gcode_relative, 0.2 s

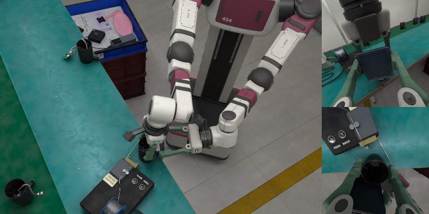R 623 -210 74, 8 -15 -99, -88 -47 0, 60. L 606 -163 99, 35 -93 -8, -94 -35 0, 72. Camera 1068 -108 976, -56 -9 -83, -25 97 6

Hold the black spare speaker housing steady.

T1 G91 G1 X0.7 Y-0.8 Z-0.1 A0.0 B0.0 C0.0 S50.7
T2 G91 G1 X-0.5 Y-0.8 Z-0.2 A0.2 B-0.2 C-0.1 S93.8
